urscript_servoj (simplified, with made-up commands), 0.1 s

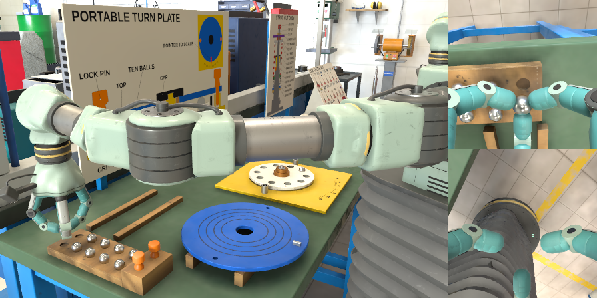R joints 119 68 -97 129 -111 122 -14, 342 -313 170, 0 0 -100, -83 -56 0, 40, tips 0 -28 133, 24 14 133, -24 13 133. L joints 87 76 -85 59 -128 111 3, 419 674 41, 0 -1 -100, 55 83 -1, 14, tips 0 16 132, 14 -8 132, -12 -7 132. Torso joints 291. Base. Camera -299 743 424, 82 -48 -31, -50 -87 1
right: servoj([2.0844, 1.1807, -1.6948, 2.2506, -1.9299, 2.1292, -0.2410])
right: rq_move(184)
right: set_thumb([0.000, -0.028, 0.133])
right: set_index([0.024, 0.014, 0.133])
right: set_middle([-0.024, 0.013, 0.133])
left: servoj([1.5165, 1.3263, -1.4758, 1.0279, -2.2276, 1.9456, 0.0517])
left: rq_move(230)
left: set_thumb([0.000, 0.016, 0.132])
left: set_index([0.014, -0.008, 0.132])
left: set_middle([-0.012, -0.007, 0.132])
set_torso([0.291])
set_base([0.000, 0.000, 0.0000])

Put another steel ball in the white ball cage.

right: set_thumb([0.000, -0.029, 0.132])
right: set_middle([-0.025, 0.014, 0.133])
left: servoj([1.5505, 1.3642, -1.4620, 1.2650, -2.2680, 2.0261, 0.2172])
left: rq_move(255)
left: set_thumb([0.000, 0.011, 0.129])
left: set_index([0.007, -0.003, 0.128])
left: set_middle([-0.007, -0.004, 0.128])
set_base([0.000, 0.000, -0.0001])
